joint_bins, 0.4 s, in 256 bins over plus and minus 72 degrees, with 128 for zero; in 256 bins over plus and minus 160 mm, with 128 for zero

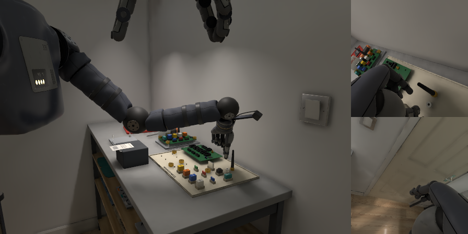R joints 118 73 -77 131 91 -95 58, 400 -270 453, 0 0 -100, 100 0 0, 96, tips 15 -12 123, 21 106 124, 4 106 125, -13 107 122, -28 104 102. L joints 42 3 -15 62 -25 -102 85, 636 279 80, 0 0 -100, -14 -99 0, 13, tips 15 -27 125, 15 -67 126, 7 -43 74, -10 -40 66, -22 -40 59. Torso joints 819. Base. Camera 390 -574 414, 6 97 -21, 100 -6 0

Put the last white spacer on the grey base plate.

128 128 128 128 128 128 128 255 128 128 128 128 128 128 128 128 128 128 128 128 128 128 128 130 126 128 118 127 134 132 35 128 128 128 128 128 128 128 128 128 128 128 128 128 128 128 128 128 128 128
